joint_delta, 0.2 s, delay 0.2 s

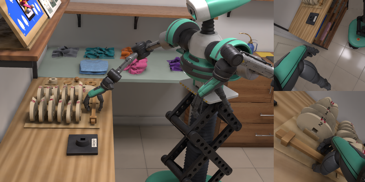R joints 43 53 -60 102 23 -68 74, 527 -256 34, 2 1 -100, 94 -35 1, 46, tips 15 16 124, 21 77 125, 4 77 125, -12 77 122, -28 80 109. L joints 69 97 -42 98 108 -101 -44, 338 494 362, -23 27 -93, -60 72 36, 96, tips 15 12 123, 21 -106 124, 4 -106 125, -13 -107 122, -28 -104 102. Torso joints 286. Base. Camera 1077 1336 910, -41 -81 -41, -90 43 6

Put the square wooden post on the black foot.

R500500500500500500500486t500507500i500493500m500491500r500491500l500492500 B500500500
